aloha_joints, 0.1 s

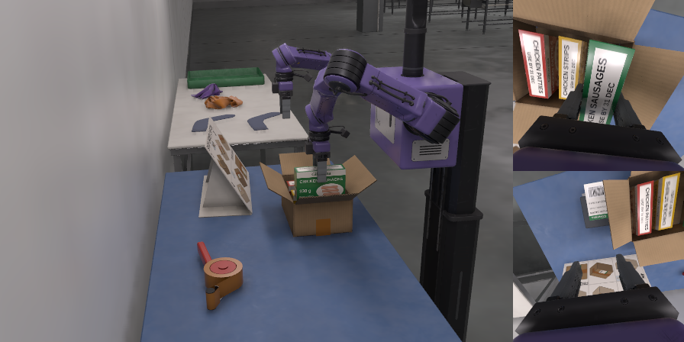R joints 124 83 72 121 -33 -127 84, 399 -350 320, 0 0 -100, 0 100 0, 63. L joints 124 8 60 118 -48 -66 112, 330 -23 190, -1 0 -100, -3 100 0, 53. Torso joints 772. Base. Camera 635 1596 822, -6 -94 -35, -100 8 -4
[2.159, 0.143, 1.052, 2.051, -0.843, -1.149, 1.960, 0.57, 2.165, 1.454, 1.263, 2.119, -0.579, -2.221, 1.464, 0.67, 0.772, 0.000, 0.000, 0.000]

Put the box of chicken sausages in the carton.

[2.070, 0.080, 0.968, 2.031, -1.001, -1.040, 1.994, 0.46, 2.167, 1.456, 1.264, 2.121, -0.577, -2.224, 1.465, 0.67, 0.772, 0.000, 0.000, 0.000]
